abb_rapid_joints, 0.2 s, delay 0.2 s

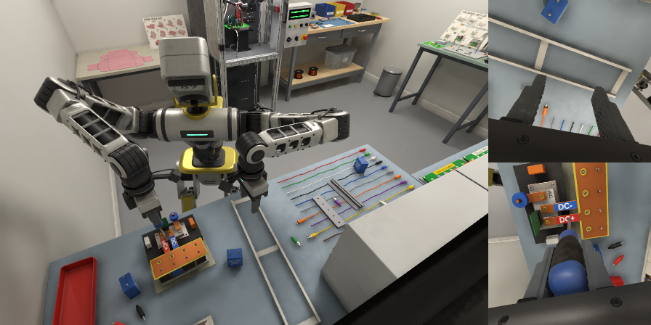R joints 141 19 -127 94 -42 77 111, 424 -86 251, 1 0 -100, 85 52 0, 29. L joints 123 48 -100 113 -64 96 2, 371 180 239, 0 0 -100, -89 -46 0, 55. Torso joints 392. Base. Camera 797 152 807, -72 2 -69, 2 100 0
T_ROB_R: MoveAbsJ [141.0,18.9,-127.3,93.8,-42.4,76.6,110.9], vmax, fine, tool0;
T_ROB_R: g_MoveTo 29.0;
T_ROB_L: MoveAbsJ [123.2,47.9,-99.5,112.8,-63.7,95.6,1.6], vmax, fine, tool0;
T_ROB_L: g_MoveTo 54.7;
Set_torso [391.9];
Set_base [0.0,0.0,0.0];

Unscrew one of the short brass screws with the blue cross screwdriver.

T_ROB_R: MoveAbsJ [143.0,27.4,-126.4,106.4,-46.5,75.2,121.6], vmax, fine, tool0;
T_ROB_R: g_MoveTo 0.4;
T_ROB_L: MoveAbsJ [123.1,47.8,-99.6,112.8,-63.8,95.5,1.6], vmax, fine, tool0;
Set_torso [392.9];
Set_base [-0.1,-0.1,0.0];
